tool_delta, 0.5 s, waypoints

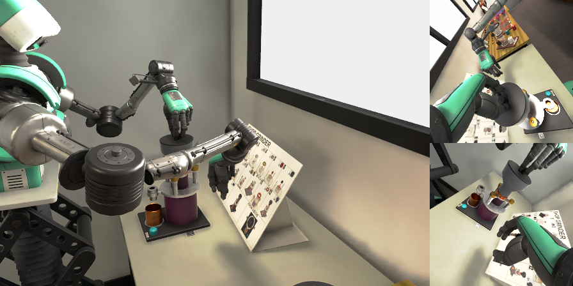R 3 449 824, 0 100 -1, -37 1 93, 30, tips 15 24 125, 23 69 125, 6 69 125, -10 40 66, -22 39 59. L -132 337 996, 0 100 -1, -56 1 83, 13, tips 14 -32 124, 24 -60 125, 6 -61 125, -10 -43 56, -22 -42 51. Base. Camera 651, -1 35 94, 100 2 0

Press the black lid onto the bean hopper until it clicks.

R500500500500500500499t500501500i500500500m500500500r500500498l500500500 L500500496500501499510t500506500i500493500m500493500r500500501l500500500 B500500500
